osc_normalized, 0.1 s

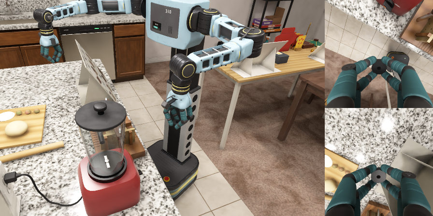R 550 -396 217, 0 0 -100, -100 -7 0, 8, tips 19 -12 129, 19 12 130, -19 11 130, -19 -13 130. L 475 416 208, 0 0 -100, 6 -100 0, 10, tips 18 13 130, 19 -13 130, -19 -11 130, -19 13 130. Base. Camera 1023 826 729, -62 -55 -56, -69 73 5

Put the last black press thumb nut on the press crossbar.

[0.040, 0.115, 0.042, -0.001, 0.001, 0.083, 1.00, 0.000, 0.000, 0.000, 0.000, 0.000, 0.000, 0.000, 0.000, 0.000, 0.000, 0.000, 0.000, 0.009, -0.011, 0.014, 0.000, 0.001, 0.102, 1.00, 0.000, 0.000, 0.000, 0.000, 0.000, 0.000, 0.000, 0.000, 0.000, 0.000, 0.000, 0.000, 0.000, 0.000, 0.000]
